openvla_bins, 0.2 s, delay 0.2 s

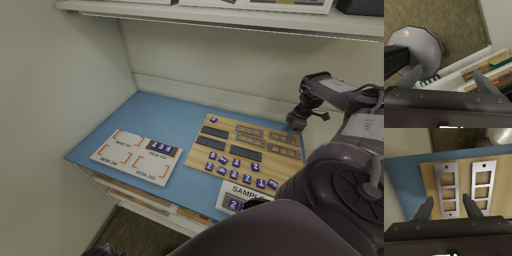R 490 25 781, 0 70 72, -36 67 -65, 63. L -208 419 443, -12 69 72, -62 -61 49, 110. Base. Head -34 46. Camera 639, 0 -69 -72

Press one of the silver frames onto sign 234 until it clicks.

127 136 136 128 129 129 146 128 128 128 128 128 128 255 128 128 128 128 128
